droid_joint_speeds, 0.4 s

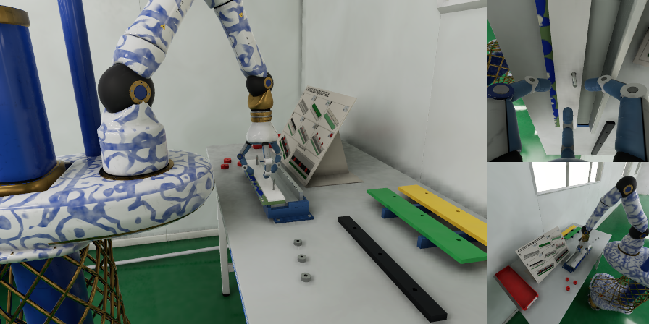R joints -37 32 -10 126 0 26 59, 381 150 71, 0 -10 -99, 86 -50 5, 56, tips 0 -36 137, 31 18 137, -32 18 138. Torso joints 576. Base. Camera 176 -765 406, 15 94 -30, 98 -17 -4

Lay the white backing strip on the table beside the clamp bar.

[0.01, 0.06, 0.01, 0.00, 0.01, -0.06, 0.00, 0.60, 0.000, 0.000, 0.000, 0.000, 0.000, 0.000, 0.000, 0.000, 0.000, 0.000, 0.000, 0.000, 0.000]
